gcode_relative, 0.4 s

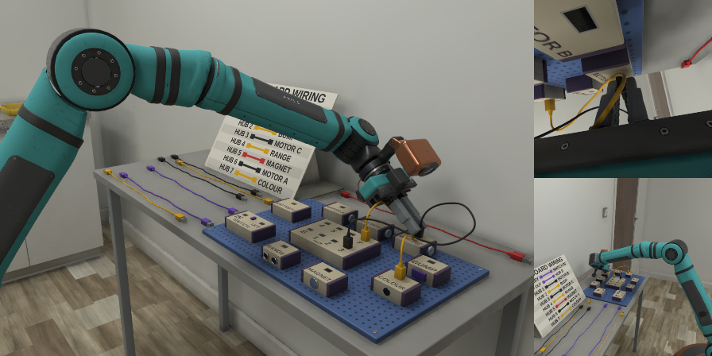R 625 -714 817, -39 -68 -62, 87 -50 -1, 11. Camera -285 -760 1199, 88 35 -31, 37 -93 0

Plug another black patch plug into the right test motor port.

G91 G1 X0.3 Y0.5 Z0.2 A0.0 B-0.1 C0.2 S21.7
